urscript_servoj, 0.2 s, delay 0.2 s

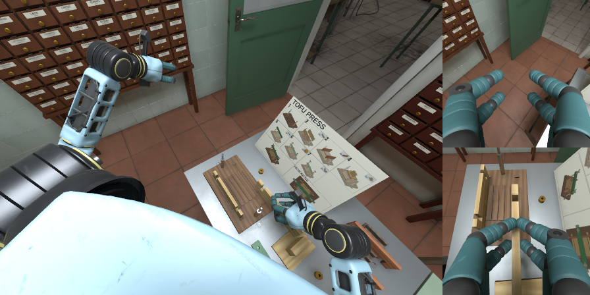R joints -25 17 -16 131 33 -68 52, 336 -62 173, 34 57 -75, 86 -51 0, 0, tips 19 -6 130, 19 7 130, -19 11 132, -19 -13 131. L joints -10 44 31 127 43 -76 103, 490 450 400, 78 11 -61, 14 -99 0, 34, tips 19 25 131, 19 -25 131, -19 -25 131, -19 25 131. Torso joints 869. Base. Head 28 58. Camera 112 34 755, 47 25 -85, 47 -88 0
servoj([-0.4418, 0.2921, -0.2858, 2.2790, 0.5688, -1.1799, 0.9000]) # right
rq_move(255) # right
set_thumb([0.019, -0.006, 0.130]) # right
set_index([0.019, 0.007, 0.130]) # right
set_middle([-0.019, 0.011, 0.132]) # right
set_ring([-0.019, -0.013, 0.131]) # right
servoj([-0.1741, 0.7656, 0.5475, 2.2118, 0.7549, -1.3197, 1.8036]) # left
rq_move(178) # left
set_thumb([0.019, 0.025, 0.131]) # left
set_index([0.019, -0.025, 0.131]) # left
set_middle([-0.019, -0.025, 0.131]) # left
set_ring([-0.019, 0.025, 0.131]) # left
set_torso([0.869])
set_base([0.000, 0.000, 0.0000])
set_head([0.4945, 1.0057])

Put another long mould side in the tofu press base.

servoj([-0.1127, 0.0068, -0.5099, 1.7973, 0.3531, -1.0748, 0.9481]) # right
set_thumb([0.019, -0.004, 0.130]) # right
set_index([0.019, 0.004, 0.129]) # right
set_middle([-0.019, 0.005, 0.129]) # right
set_ring([-0.019, -0.007, 0.129]) # right
servoj([-0.1751, 0.7645, 0.5482, 2.2119, 0.7557, -1.3184, 1.8022]) # left
set_index([0.019, -0.026, 0.131]) # left
set_middle([-0.019, -0.026, 0.131]) # left
set_ring([-0.019, 0.026, 0.131]) # left
set_base([0.000, 0.000, 0.0003])
